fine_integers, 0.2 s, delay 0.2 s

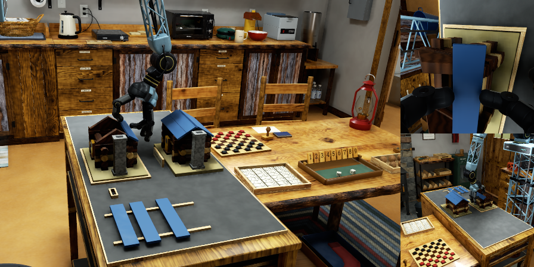R 554 30 1005, -52 -4 -85, 85 0 -52, 32, tips 0 -29 158, 30 94 176, 0 26 161, -30 95 176. Camera 226 -1469 1564, 37 86 -36, 93 -37 7
55426,2992,100490,-19135,-19357,5781,3181,0,-2898,15837,3034,9450,17629,0,2613,16084,-3034,9455,17613

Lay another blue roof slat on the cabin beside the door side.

55432,3006,100464,-19139,-19349,5783,3920,0,-3328,15828,3034,10800,16929,0,3042,16075,-3034,10905,16813
